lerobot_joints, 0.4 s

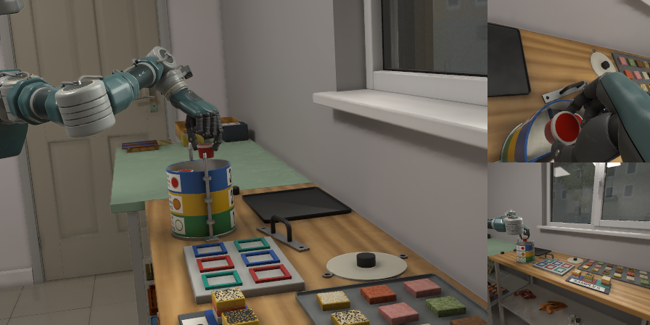R joints 99 105 -86 129 58 -104 93, 334 -483 1043, 4 1 -100, 25 -97 0, 23, tips 14 20 124, 15 72 125, 6 43 69, -10 41 61, -21 40 55. Torso joints 683. Base. Camera -713 -1540 1272, 73 66 -18, 66 -75 -7
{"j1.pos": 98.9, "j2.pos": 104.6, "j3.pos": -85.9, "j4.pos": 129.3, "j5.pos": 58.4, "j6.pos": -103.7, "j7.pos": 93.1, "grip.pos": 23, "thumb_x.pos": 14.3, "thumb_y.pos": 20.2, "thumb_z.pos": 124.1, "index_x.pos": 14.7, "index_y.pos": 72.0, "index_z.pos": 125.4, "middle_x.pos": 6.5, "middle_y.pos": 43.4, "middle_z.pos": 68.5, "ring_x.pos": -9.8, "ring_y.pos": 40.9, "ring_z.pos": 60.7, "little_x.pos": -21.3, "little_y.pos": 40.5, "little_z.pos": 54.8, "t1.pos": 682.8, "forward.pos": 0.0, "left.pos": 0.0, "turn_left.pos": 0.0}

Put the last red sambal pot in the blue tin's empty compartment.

{"j1.pos": 95.8, "j2.pos": 105.2, "j3.pos": -89.6, "j4.pos": 129.5, "j5.pos": 55.3, "j6.pos": -98.7, "j7.pos": 95.9, "grip.pos": 8, "thumb_x.pos": 14.4, "thumb_y.pos": 25.1, "thumb_z.pos": 123.3, "index_x.pos": 15.3, "index_y.pos": 67.0, "index_z.pos": 124.7, "middle_x.pos": 6.4, "middle_y.pos": 43.4, "middle_z.pos": 69.0, "ring_x.pos": -9.9, "ring_y.pos": 41.1, "ring_z.pos": 60.6, "little_x.pos": -21.0, "little_y.pos": 40.5, "little_z.pos": 54.6, "t1.pos": 682.8, "forward.pos": 0.0, "left.pos": 0.0, "turn_left.pos": 0.0}
